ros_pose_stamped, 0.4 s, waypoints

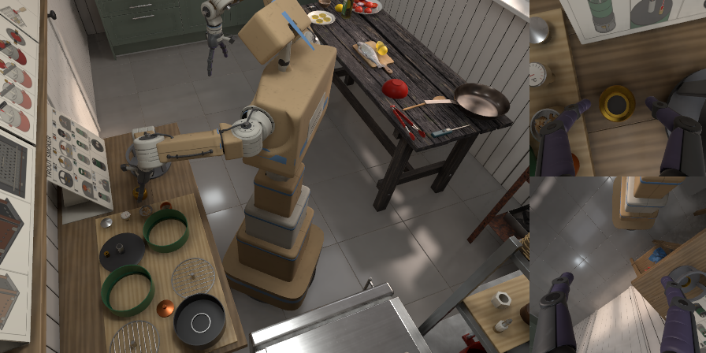R 371 -174 1237, 0 0 -100, 0 100 0, 126, tips 0 -74 146, 0 74 147. L 479 359 934, 30 20 -93, 55 -84 0, 81, tips 0 49 146, 0 -48 146. Base. Camera -332 1029 2148, 24 -60 -77, -92 -39 2
right_pose: {position: {x: 0.3707, y: -0.1740, z: 1.2367}, orientation: {x: 0.000, y: -1.000, z: 0.002, w: 0.001}}
right_gripper: {position: 0.1261}
right_thumb: {thumb_x: 0.0000, thumb_y: -0.0744, thumb_z: 0.1461}
right_index: {index_x: 0.0000, index_y: 0.0736, index_z: 0.1467}
left_pose: {position: {x: 0.4791, y: 0.3594, z: 0.9342}, orientation: {x: -0.942, y: -0.279, z: -0.177, w: 0.055}}
left_gripper: {position: 0.0808}
left_thumb: {thumb_x: 0.0000, thumb_y: 0.0490, thumb_z: 0.1457}
left_index: {index_x: 0.0000, index_y: -0.0484, index_z: 0.1464}
base: {forward: 0.0000, left: 0.0000, turn_left: 0.000}

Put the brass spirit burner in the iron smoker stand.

right_pose: {position: {x: 0.3707, y: -0.1741, z: 1.2367}, orientation: {x: 0.000, y: -1.000, z: 0.002, w: 0.001}}
left_pose: {position: {x: 0.4791, y: 0.3590, z: 0.9346}, orientation: {x: -0.944, y: -0.281, z: -0.167, w: 0.050}}
left_gripper: {position: 0.0731}
left_thumb: {thumb_x: 0.0000, thumb_y: 0.0430, thumb_z: 0.1457}
left_index: {index_x: 0.0000, index_y: -0.0424, index_z: 0.1464}
base: {forward: -0.0001, left: 0.0001, turn_left: 0.000}
